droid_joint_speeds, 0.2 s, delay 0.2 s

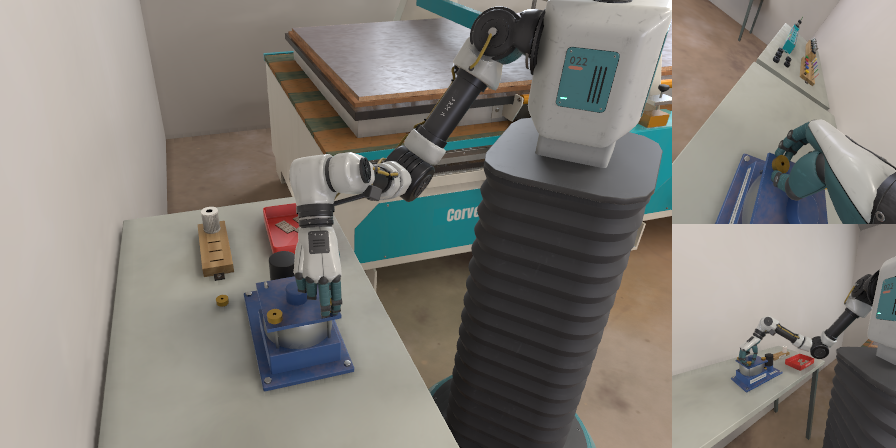R joints 19 22 101 43 -87 -27, 508 -283 141, 0 1 -100, 81 59 0, 18, tips 15 30 124, 24 62 125, 7 63 125, -10 41 57, -21 40 52. Torso joints 457. Base. Camera 1114 103 754, -72 -44 -53, -52 86 -1

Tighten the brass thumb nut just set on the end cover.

[0.02, -0.72, -0.09, -1.80, -0.05, 1.42, 0.97, 0.000, 0.000, 0.000, 0.000, 0.000, 0.000, 0.000, 0.000, 0.000, 0.000, 0.005, -0.004, -0.003, 0.006, -0.003, 0.000, 0.000, 0.000, 0.00]
